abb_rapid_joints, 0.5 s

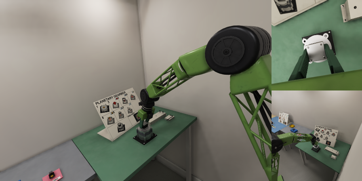R joints -9 20 103 6 38 -12, 819 134 89, 31 11 -94, 30 -96 -1, 41. Torso joints 268. Camera 112 462 548, 89 -38 -26, -42 -90 -11
MoveAbsJ [-9.0,20.1,103.1,5.5,37.8,-11.9], vmax, fine, tool0;
g_MoveTo 41.4;
Set_torso [268.4];

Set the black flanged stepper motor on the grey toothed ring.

MoveAbsJ [-9.0,20.1,103.4,5.4,37.2,-11.3], vmax, fine, tool0;
g_MoveTo 51.6;
